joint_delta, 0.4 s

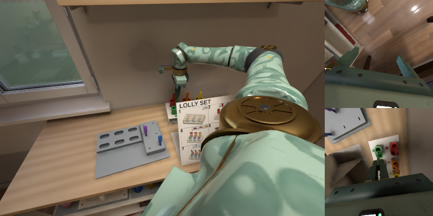R joints 80 91 -83 94 -120 98 -70, 366 -568 1000, 0 0 -100, 69 -73 0, 7. L joints 10 71 -37 105 83 -78 51, 323 430 799, 0 0 -100, 0 100 0, 110. Torso joints 373. Base. Head -54 43. Camera 102 -67 1415, 43 -60 -68, -81 -58 0

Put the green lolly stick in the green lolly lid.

R494500496501505486506493 B500500500 E500500
